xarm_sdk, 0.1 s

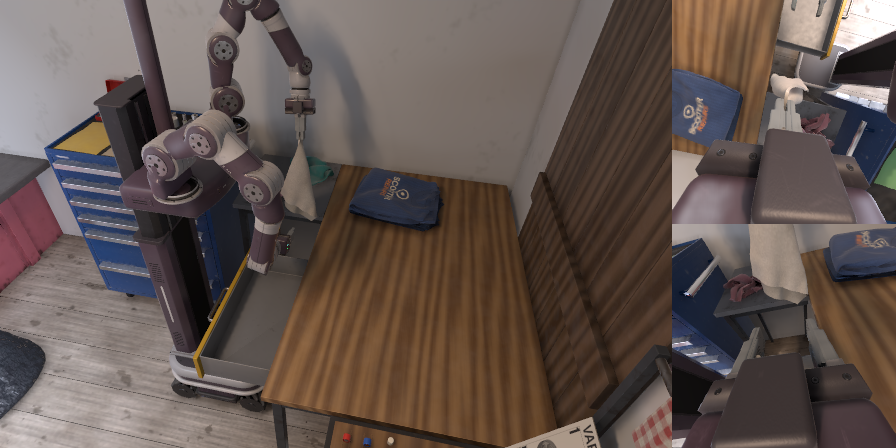R 287 -8 934, -1 95 -30, 100 1 -1, 61. L 294 229 1167, 8 -32 -95, -100 -5 -6, 3. Base. Camera 640 -1046 1865, -13 76 -64, 98 19 3
right.set_servo_cartesian([286.7, -8.4, 934.3, -178.3, -72.4, 88.7])
right.set_gripper_position(550)
left.set_servo_cartesian([293.6, 229.4, 1167.0, -176.2, -18.6, -88.4])
left.set_gripper_position(26)
base.move(0.0, 0.0, 0.0)

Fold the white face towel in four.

right.set_servo_cartesian([286.7, -8.2, 934.3, -178.3, -72.3, 88.7])
left.set_servo_cartesian([293.2, 207.6, 1168.0, -175.3, -19.7, -91.1])
left.set_gripper_position(12)
base.move(-0.1, -0.1, 0.0)
